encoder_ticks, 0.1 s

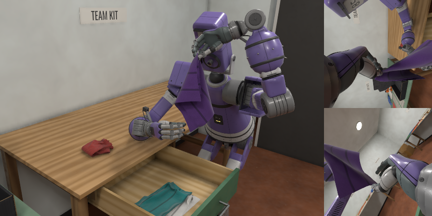R joints 64 26 -29 104 123 -40 21, 486 37 1050, -43 88 19, 90 40 19, 35, tips 15 22 124, 21 72 126, 4 72 125, -12 73 121. L joints 133 30 -26 97 100 -95 -53, 455 68 1317, 75 -32 -57, 39 92 0, 0, tips 16 -40 125, 22 -51 126, 5 -47 125, -13 -47 122. Torso joints 336. Base. Camera 1351 531 1491, -78 -53 -35, -57 82 3
2777,2348,1713,3236,3449,1594,2290,35,15,22,124,21,72,126,4,72,125,-12,73,121,3563,2385,1754,3156,3182,970,1442,0,16,-40,125,22,-51,126,5,-47,125,-13,-47,122,336,0,0,2048

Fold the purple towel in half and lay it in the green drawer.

2780,2340,1686,3264,3418,1636,2318,35,15,22,125,21,72,126,4,72,126,-12,73,121,3563,2385,1754,3156,3182,970,1442,0,19,-73,107,18,-31,116,5,-38,120,-13,-47,122,336,0,0,2048
